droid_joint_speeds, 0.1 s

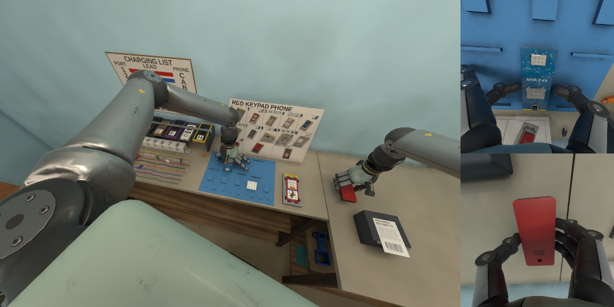R joints 96 28 -126 66 -60 17 27, 648 -281 63, 1 0 -100, -24 97 0, 50, tips 0 -34 144, 23 33 146, 0 33 146, -23 34 146. L joints 93 34 -126 85 -56 5 65, 566 266 9, 0 1 -100, -23 97 1, 48, tips 0 33 129, 23 -101 131, 0 -33 131, -23 -103 129. Torso joints 765. Base. Head 27 50. Camera 131 40 687, 57 29 -77, 45 -89 0

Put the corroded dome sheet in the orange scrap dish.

[0.00, 0.00, 0.00, 0.00, 0.00, 0.00, 0.00, 0.72, 0.000, 0.000, 0.000, 0.000, 0.000, 0.000, 0.000, 0.000, 0.000, 0.000, 0.000, 0.000, 0.06, 0.03, 0.02, 0.06, -0.06, 0.01, 0.02, 0.63, 0.000, 0.000, 0.000, 0.000, 0.000, 0.000, 0.000, 0.000, 0.000, 0.000, 0.000, 0.000, 0.000, 0.000, 0.000, 0.00, 0.00, 0.00]
